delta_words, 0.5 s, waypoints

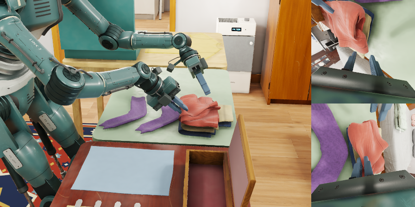R 90 618 1249, 70 70 18, 71 -70 -3, 8. L 185 603 1376, 42 71 -57, 17 56 81, 39. Base. Camera 1414, 0 43 90, 100 0 0

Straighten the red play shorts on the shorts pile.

R right 0 tipaway 0 close 3 L right 9 down 30 away 13 tipnear 13 ccw 11 tipleft 1 open 5
